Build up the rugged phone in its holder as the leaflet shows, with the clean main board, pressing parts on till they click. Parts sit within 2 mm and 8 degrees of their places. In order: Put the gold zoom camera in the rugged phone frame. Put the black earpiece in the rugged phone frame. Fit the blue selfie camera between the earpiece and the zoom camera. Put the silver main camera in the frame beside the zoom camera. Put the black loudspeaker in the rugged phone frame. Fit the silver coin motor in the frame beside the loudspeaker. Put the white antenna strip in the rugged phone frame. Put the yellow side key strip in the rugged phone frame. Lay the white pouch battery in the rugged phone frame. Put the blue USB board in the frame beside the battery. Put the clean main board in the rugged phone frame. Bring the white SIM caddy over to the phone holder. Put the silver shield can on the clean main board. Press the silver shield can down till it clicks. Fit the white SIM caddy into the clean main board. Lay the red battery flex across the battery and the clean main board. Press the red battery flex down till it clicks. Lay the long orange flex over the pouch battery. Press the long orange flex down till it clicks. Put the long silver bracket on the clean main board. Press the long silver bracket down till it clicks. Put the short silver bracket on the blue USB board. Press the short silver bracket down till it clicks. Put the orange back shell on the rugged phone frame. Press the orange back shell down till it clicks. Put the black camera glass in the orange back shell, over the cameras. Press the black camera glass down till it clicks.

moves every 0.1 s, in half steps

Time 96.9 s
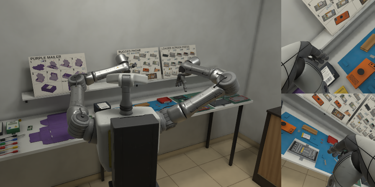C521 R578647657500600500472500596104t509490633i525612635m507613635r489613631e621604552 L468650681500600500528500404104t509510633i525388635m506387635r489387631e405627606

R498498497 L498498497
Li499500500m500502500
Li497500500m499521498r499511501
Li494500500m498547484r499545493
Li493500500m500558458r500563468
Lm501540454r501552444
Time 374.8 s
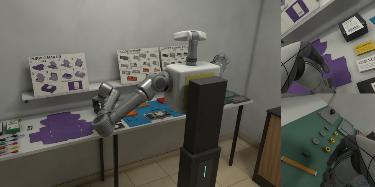C521 R651716800500600500585500552006t517535622i519568624m507547580r489544571e670612727 L432690643500600500566500425005t517465622i519434624m506453580r489456572e455663538

R499498498
hold
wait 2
R498508504e484508508
R497520509e476518511
R497530509e474528512
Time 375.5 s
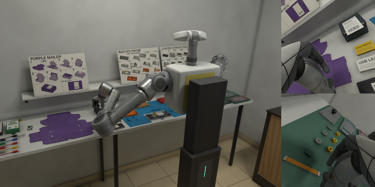C521 R650719802500600500585500552006t517535622i519568624m507547580r489544571e667613728 L432690643500600500566500425005t517465622i519434624m506453580r489456572e455663538

R497536507e477530508
R499534503
R500528500
R502518499502500499500
R502512499
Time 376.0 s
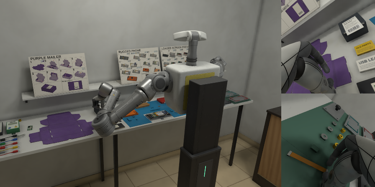C521 R649727803500600500585500552006t517535622i519568624m507547580r489544571e664619730 L432690643500600500566500425005t517465622i519434624m506453580r489456572e455663538

R501506497
hold
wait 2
Rt501503500i500498500
Rt501505500i500496500
hold
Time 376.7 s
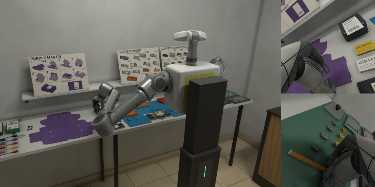C521 R649728803500600500585500552003t517537622i519566623m507547580r489544571e663620730 L432690643500600500566500425005t517465622i519434624m506453580r489456572e455663538

Rt501505500i500496500
Rt501504500i501496500
Rt501504500
Rt500501500i500500499
Rt500504498i500496498m500500499r500500498
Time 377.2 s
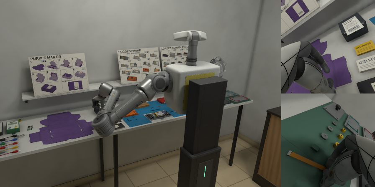C521 R649727803500600500585500552000t518541623i519563624m507547580r489544571e663620730 L432690643500600500566500425005t517465622i519434624m506453580r489456572e455663538

Rt500505498m500500496r500500497
Ri501495498r500500497
Rm500500496r500500497
Rm500500497r500500497
Rm500500497r500500497
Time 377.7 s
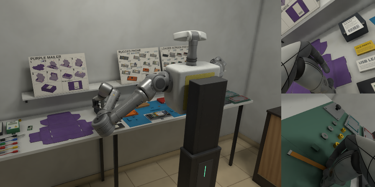C521 R649728803500600500585500552000t518541622i519563624m507547575r489544567e663620730 L432690643500600500566500425005t517465622i519434624m506453580r489456572e455663538

Rm500500497r500500497
hold
R501488497m500501497r500501498
R501470497
R492454488500496500500
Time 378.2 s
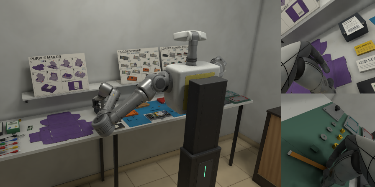C521 R649725803500600500585500552000t518541623i519563624m507548570r489545563e664618729 L432690643500600500566500425005t517465622i519434624m506453580r489456572e455663538

R476444475500490500500r500501499
R454448456500482500500e520452494
R435462435500472500500e514460493
R423476424498466501500
R418484420498464501500
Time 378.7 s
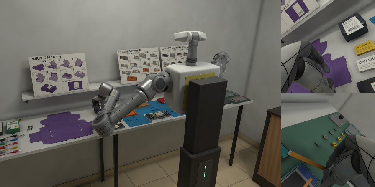C521 R636714790501600501574499568000t518541623i519563624m507548570r489546562e670608727 L432690643500600500566500425005t517465622i519434624m506453580r489456572e455663538

R416484421498466501500
R417490418498466501500e489490505
R417492418498464501500
R417494418498464501500
R417496418498466501500
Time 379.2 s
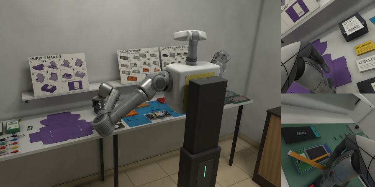C521 R614711770500600501549499587000t518541623i519563624m507548570r489546562e669606727 L432690643500600500566500425005t517465622i519434624m506453580r489456572e455663538

R418496420498466501500e468506514
R418496420498464501500
R416496421498464501500
R418496420498466501500e451516516
R418498420498466501500e443514519
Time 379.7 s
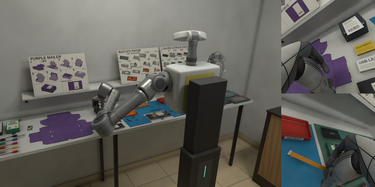C521 R592710749500600501519499598000t518541623i519563624m507548570r489546562e660609731 L432690643500600500566500425005t517465622i519434624m506453580r489456572e455663538

R419498422498464501500e440518521
R421500421498464501500e436524516
R421502421500466500500e431522515
R419502422500466500500e424526512
R424502426498468501500e426524508
